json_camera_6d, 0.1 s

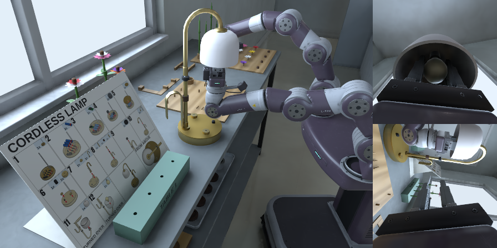R 90 -287 1177, -42 55 -73, 26 -69 -67, 27. L 101 -246 927, 0 -84 -54, 7 -54 84, 45. Base. Camera 1421, 0 -84 -55
{"right": {"position": [0.090, -0.287, 1.177], "rotation": [0.871, 0.469, -0.149, 0.259, -0.695, -0.671], "gripper": 0.027}, "left": {"position": [0.101, -0.246, 0.927], "rotation": [0.998, 0.033, -0.059, 0.067, -0.541, 0.838], "gripper": 0.045}, "base": [0.000, 0.000, 0.000]}

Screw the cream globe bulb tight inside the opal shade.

{"right": {"position": [0.090, -0.287, 1.177], "rotation": [0.871, 0.468, -0.149, 0.259, -0.695, -0.671], "gripper": 0.027}, "left": {"position": [0.101, -0.246, 0.926], "rotation": [0.999, -0.024, 0.026, -0.034, -0.543, 0.839], "gripper": 0.041}, "base": [0.000, 0.000, 0.000]}
